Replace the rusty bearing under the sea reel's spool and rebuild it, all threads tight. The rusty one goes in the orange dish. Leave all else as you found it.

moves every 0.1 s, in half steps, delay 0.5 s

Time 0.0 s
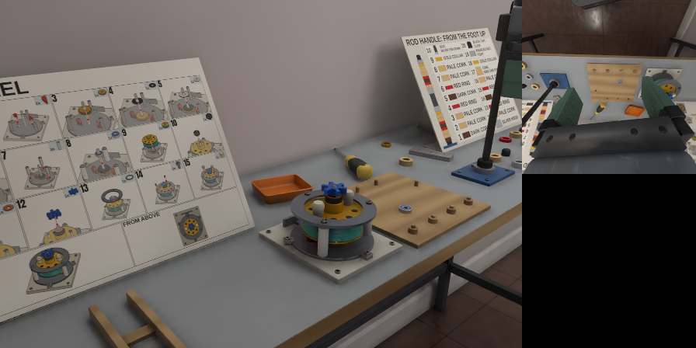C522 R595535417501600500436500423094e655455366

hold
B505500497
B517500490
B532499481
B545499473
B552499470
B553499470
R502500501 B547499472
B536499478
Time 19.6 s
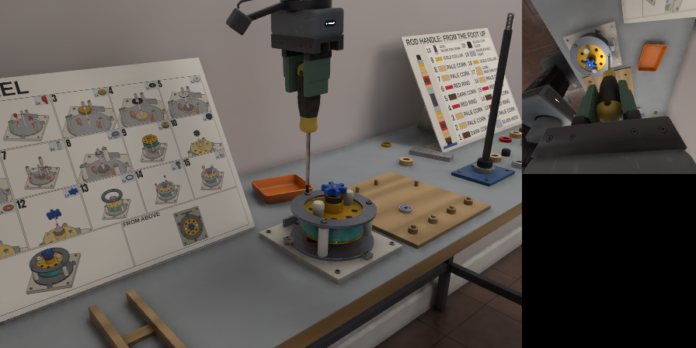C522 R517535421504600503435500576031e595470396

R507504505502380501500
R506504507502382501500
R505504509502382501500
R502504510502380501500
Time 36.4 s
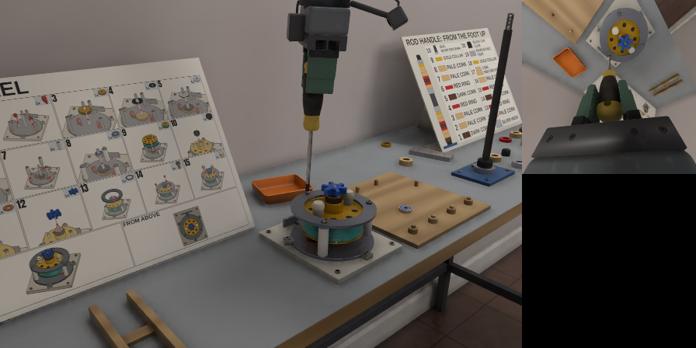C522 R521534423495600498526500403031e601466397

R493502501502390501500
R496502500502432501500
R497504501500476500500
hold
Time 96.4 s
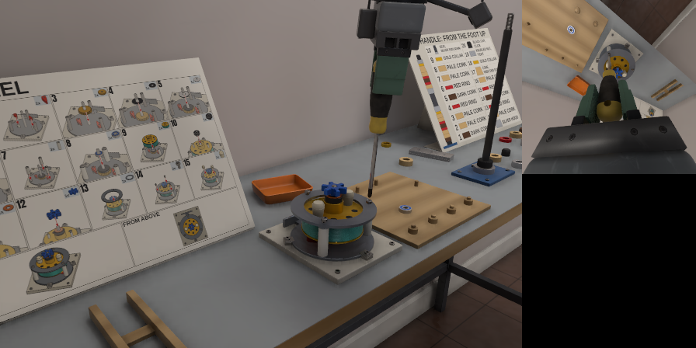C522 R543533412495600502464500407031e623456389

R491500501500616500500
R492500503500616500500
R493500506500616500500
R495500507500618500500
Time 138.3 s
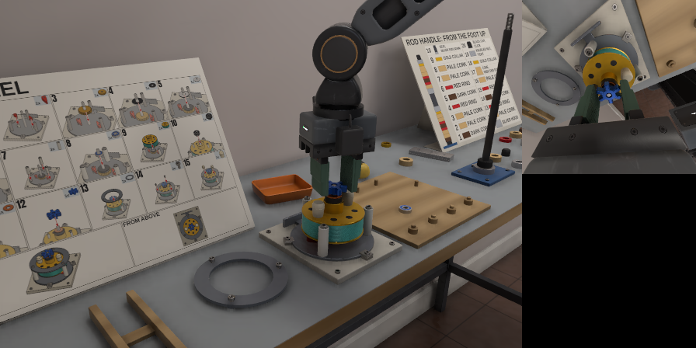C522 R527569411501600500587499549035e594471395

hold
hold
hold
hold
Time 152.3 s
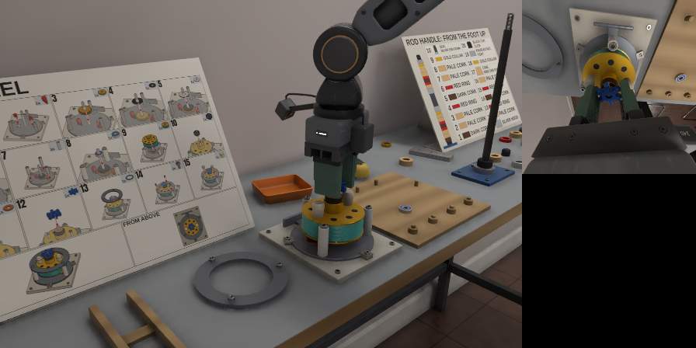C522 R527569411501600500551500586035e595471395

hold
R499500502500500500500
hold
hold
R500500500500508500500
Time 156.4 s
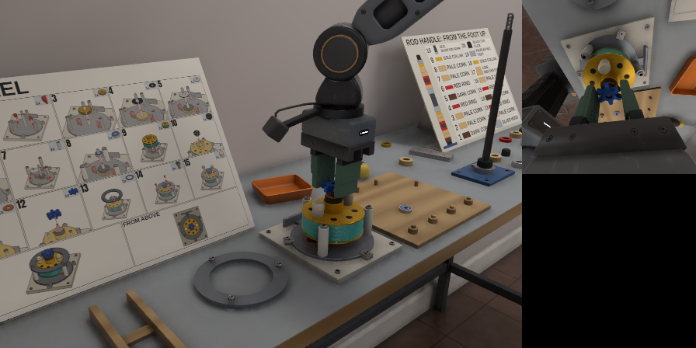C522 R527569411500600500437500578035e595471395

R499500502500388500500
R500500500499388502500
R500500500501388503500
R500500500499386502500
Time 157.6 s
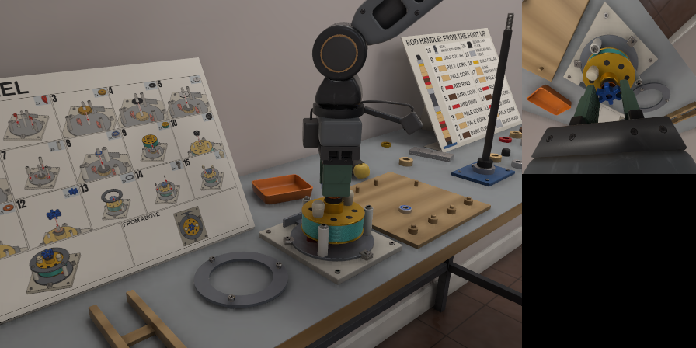C522 R527569411501600500505500400035e595471395

R500498500499386502500
R500498500500388500500
R500498500500388500500
R500496500499388502500
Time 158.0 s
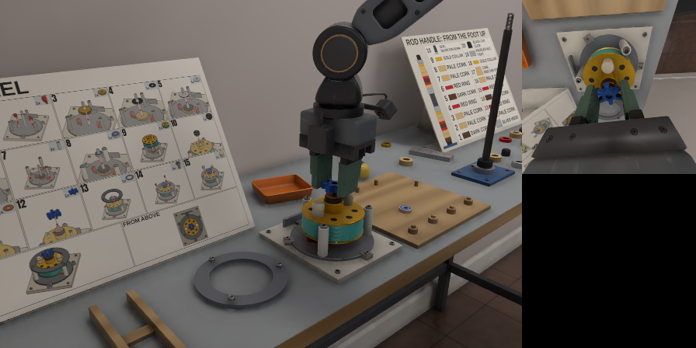C522 R527569411500600500578500438035e595471394

R500496500499388502500
R502498501500396500500
R500500500500434500500
R499500502500476500500
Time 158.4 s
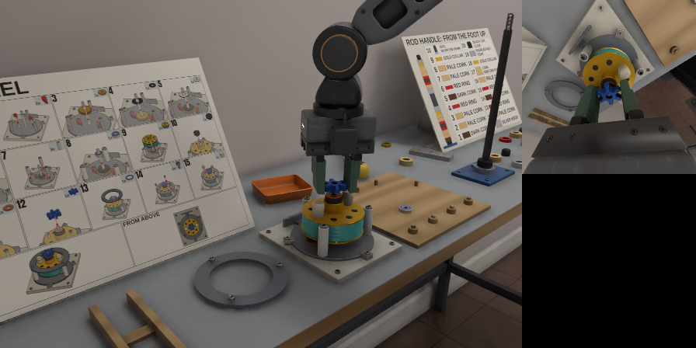C522 R527569411501600500596499529035e595471394

hold
hold
R502480501500504500500
R507466509500506500500
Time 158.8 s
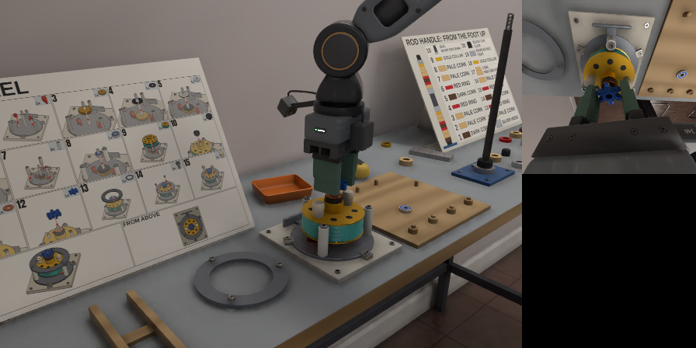C522 R527568411500600500557500582035e595470394

R526488537500512500500
R545522564500518500500
R556542584500520500500
R561550588500522500500
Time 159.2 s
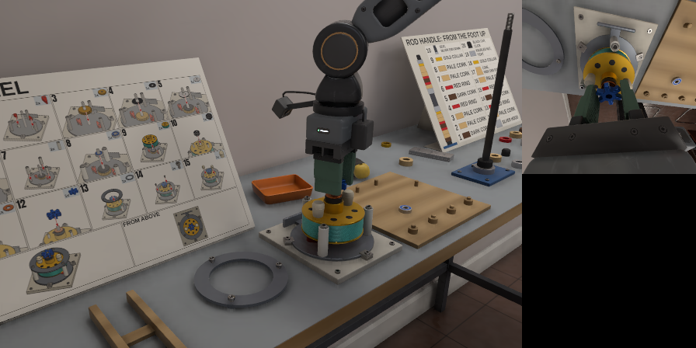C522 R527568411500600500553500585035e595470395

R557558582501522498500
R548558567503520499500
R529552540502514501500
R512542514
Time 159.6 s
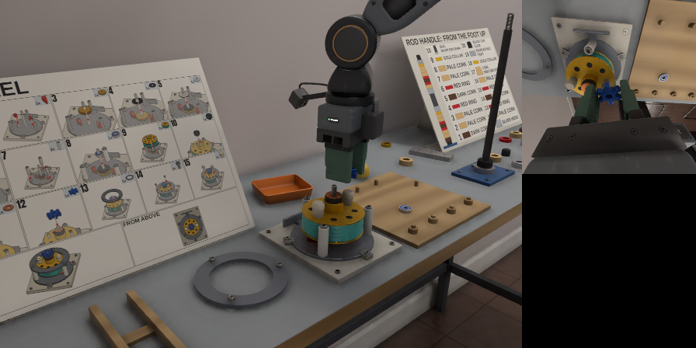C522 R536569423500600499563501577035e599468399

R501534503500502500500
R500530500
R500528500
R498526499
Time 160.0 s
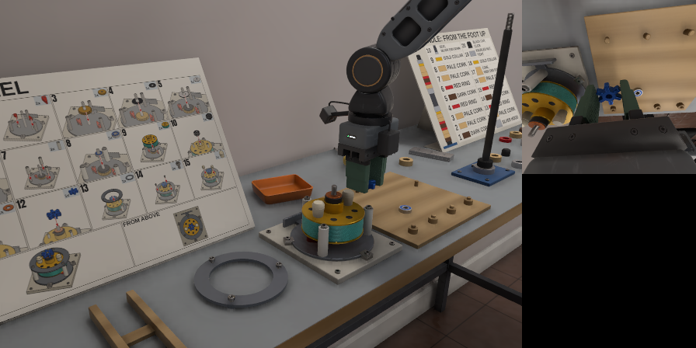C522 R546581437500600499574500568035e598472408

R498516499
hold
hold
R500504500500500500510
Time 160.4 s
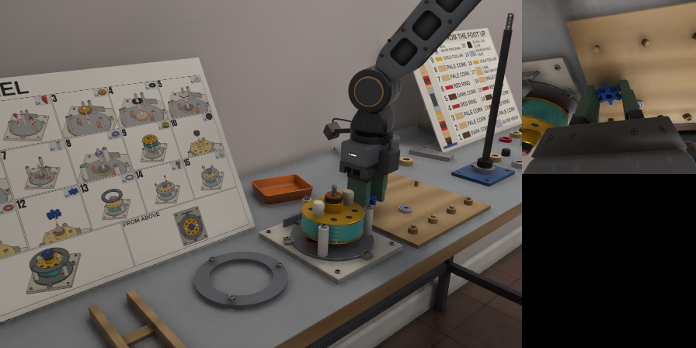C522 R546588438500600499574500567035e596474409

hold
hold
hold
hold
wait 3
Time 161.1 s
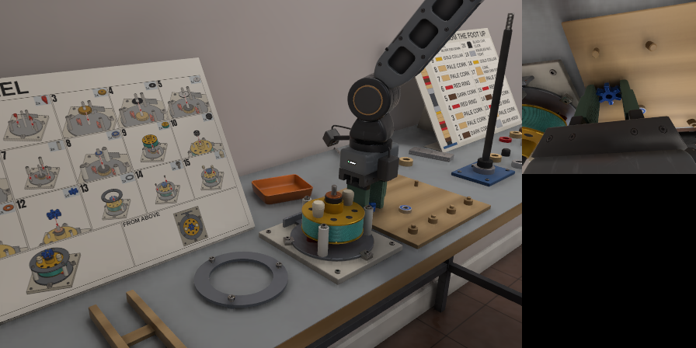C522 R546590438500600500574500567035e594476410

R498474499500516500500
R496448494500534500496
R487438479500558500500
R475442461500580500500
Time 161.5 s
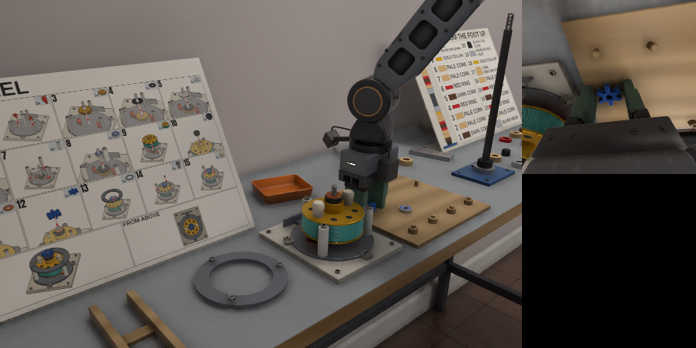C522 R546590438500600500574500567045e594476410

R461448447500590500500
R456454438498590499500
R454458433498592499500
R453458435500592500500
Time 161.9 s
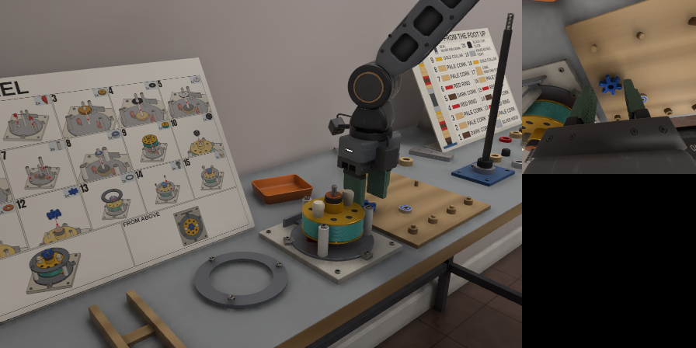C522 R545583436500600500585500552045e596473409

R457462437500590500500
R462472445498586499500
R476500464498566499500
R489526485499544502500
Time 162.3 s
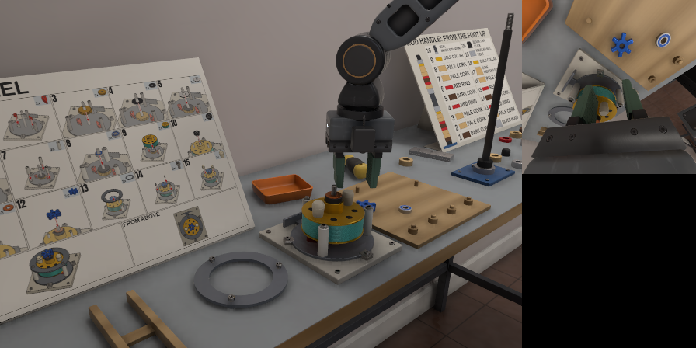C522 R536571423500600500598500480041e598469399

R497524497499522502500
hold
R500500500
hold
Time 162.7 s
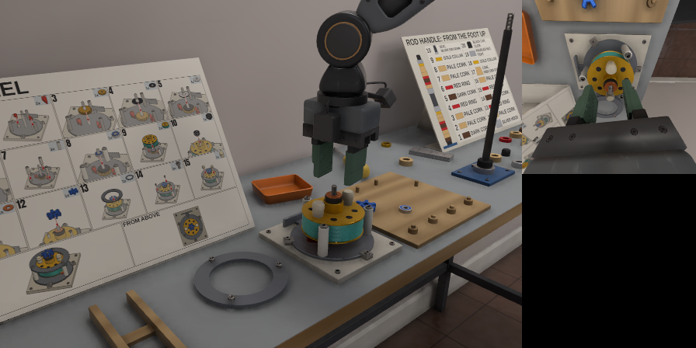C522 R528566411501600500569500427041e596469394

hold
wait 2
R500514500
R500530500
R503534499
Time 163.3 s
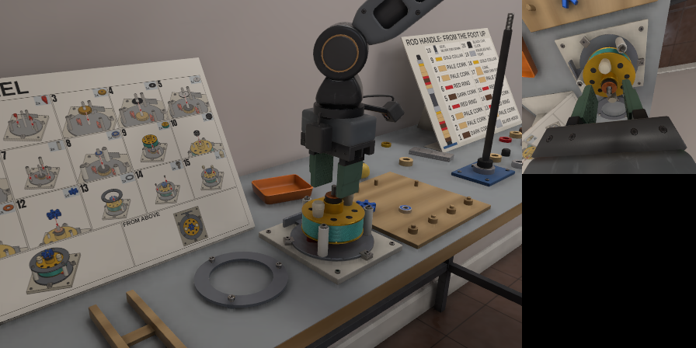C522 R527569411500600500561500421041e595470395

R501530498
R500518500
R499506502
hold
R500500500500500500460
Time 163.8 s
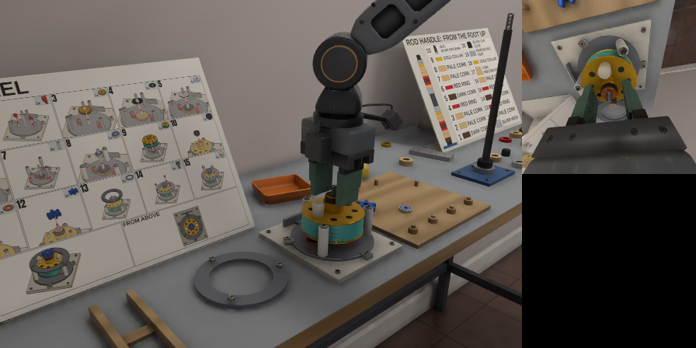C522 R527574411500600500562500421041e593472395

hold
hold
hold
hold
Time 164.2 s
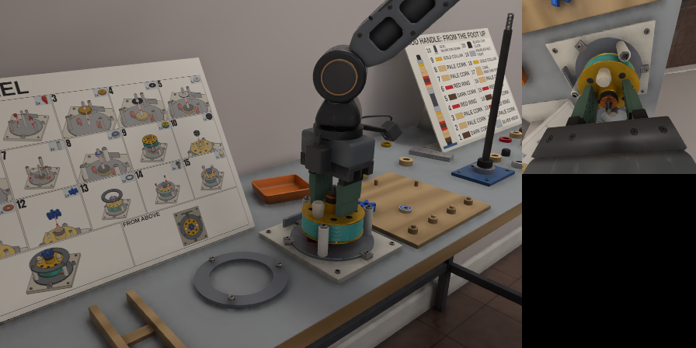C522 R527576411500600500562500421041e592473395

hold
hold
hold
R500474500
R500448500
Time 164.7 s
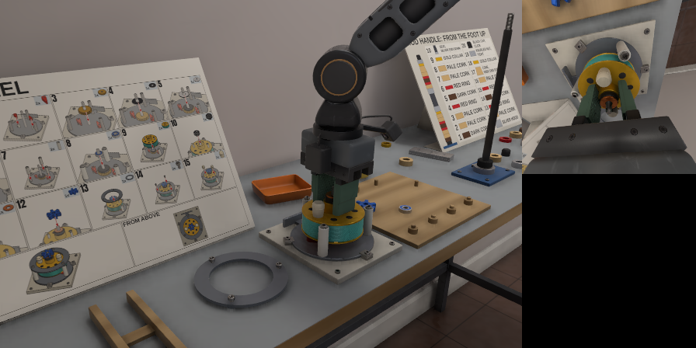C522 R527576411500600500562500421030e591473395

R500434500
R500434500
R500434500
R501438507500502500500
R505460541500510500500
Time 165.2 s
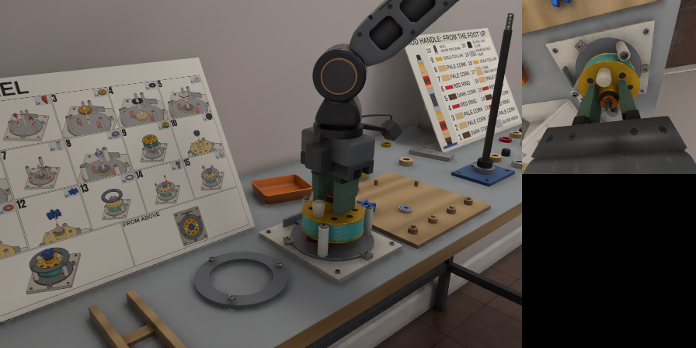C522 R527575411500600500562500421029e592473395

R509488577500518500500
R510514606500520500500
R511528619500520500500
R511534624500522500500
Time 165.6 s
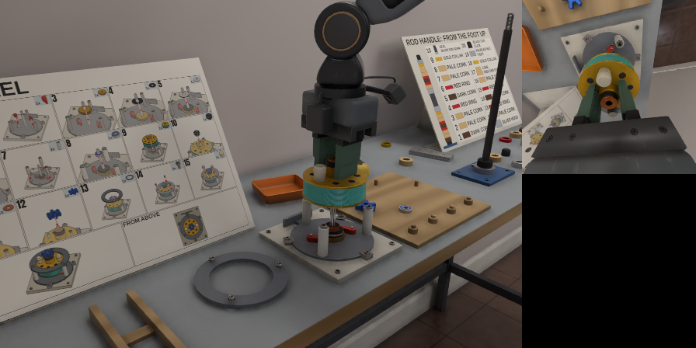C522 R527559411500600500561500421029e600467394

R513534625502522501500
R513534625502522501500
R513536625500522500500
R513544620501522498500
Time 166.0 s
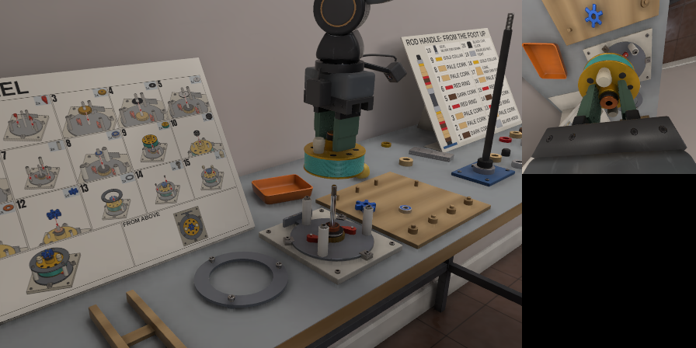C522 R529558429500600499551500414029e598470402

R512552607503522499500
R507560572502520501500
R504562536502516501500
R501552513502508501500
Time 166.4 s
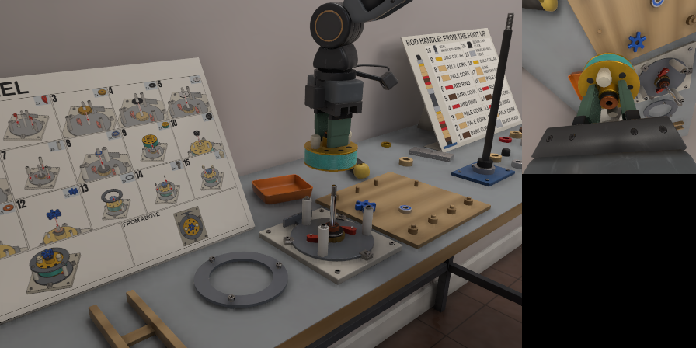C522 R532565456500600499536499407029e595479416

R499534502
R498516499
hold
hold
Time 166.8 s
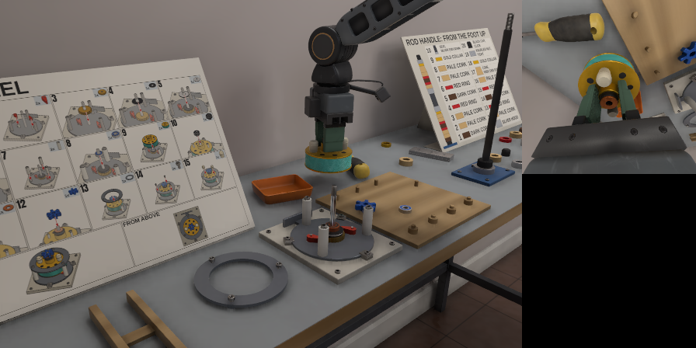C522 R535577475500600499521499402029e591490427

R501502498500500500512
hold
hold
hold
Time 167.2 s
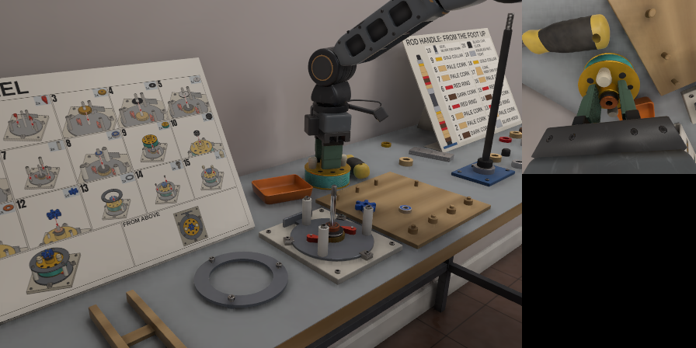C522 R535583476500600500519500402029e590493428

hold
hold
hold
hold
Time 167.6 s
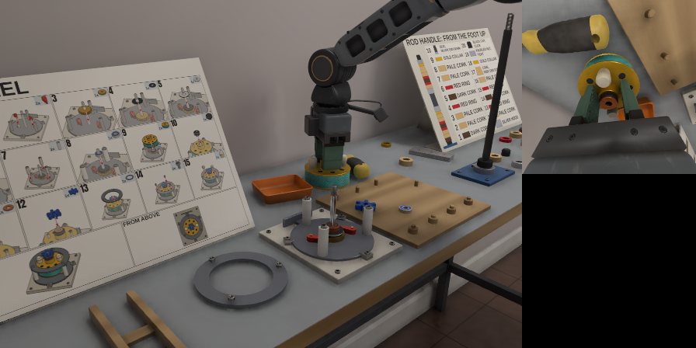C522 R535584476500600500519500402041e590493427

R500470500
R498440495501494498490
R487436464505466487500
R475454431511436474500
R463474402516422468500
R461490386521420470500
R468498378525420476500
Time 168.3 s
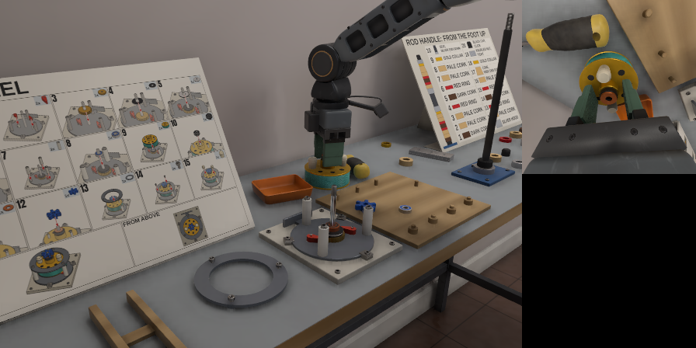C522 R535577476501600500521500402041e592490426

R480498377528420479500
R495498377531420483500
R506498377531420487500
R512502382533420494500
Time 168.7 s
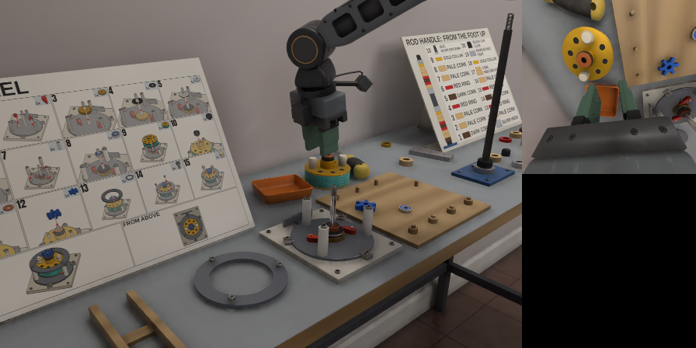C522 R527571456517597517568501427031e586485412

R514512393532426500500
R509530432523446501500
R502542475513468501500
R498532499504486502500
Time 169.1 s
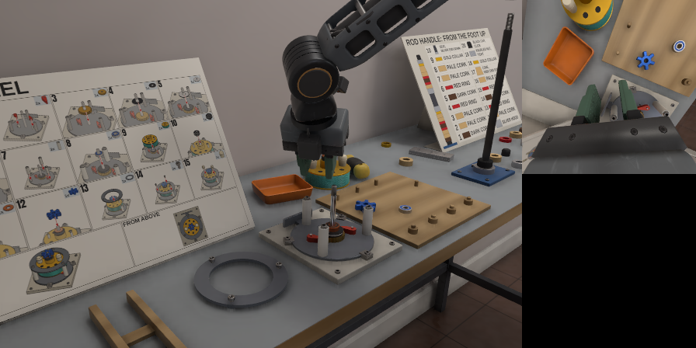C522 R525571433512589545596500473031e586479398

hold
R500500500500500500500
hold
hold
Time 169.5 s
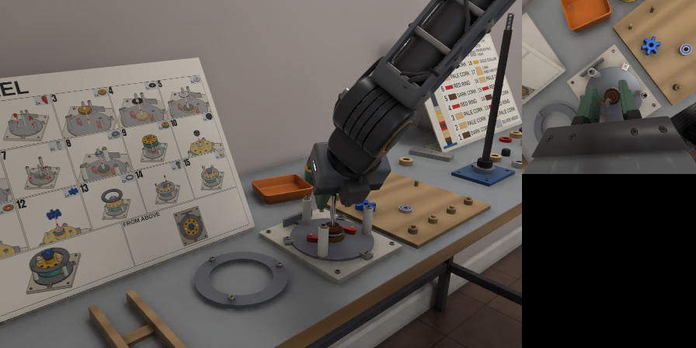C522 R527576414486577562597500523031e590474383

hold
hold
R500510500
R500518500
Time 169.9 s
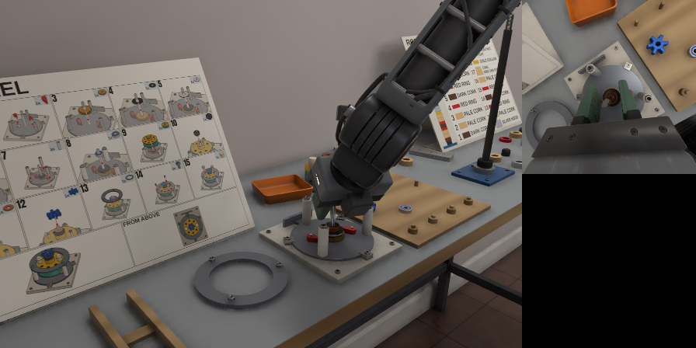C522 R527577414484577562597500524031e589474383

R500520500
R500518500
R500510500
R500504500
hold
R500500500500500500496
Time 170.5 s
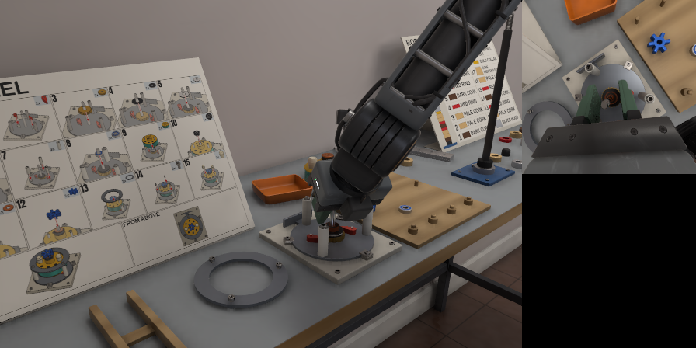C522 R527579414484577562597500524031e588475383

hold
hold
hold
R500500500500500500496
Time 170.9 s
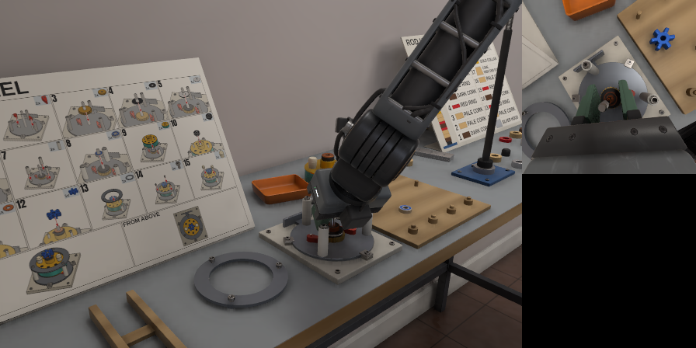C522 R527582414484577562597500524031e586477383

hold
R502500501500500500496
hold
R500500500500500500496
hold
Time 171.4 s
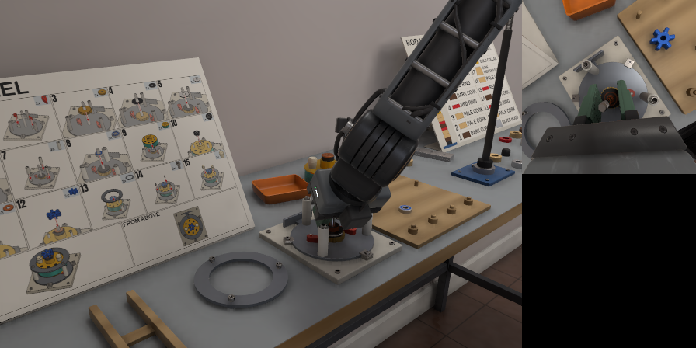C522 R527582414484577562597500524024e586477383

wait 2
R500480500
R500458500
R502446501
R502448501
R500452500
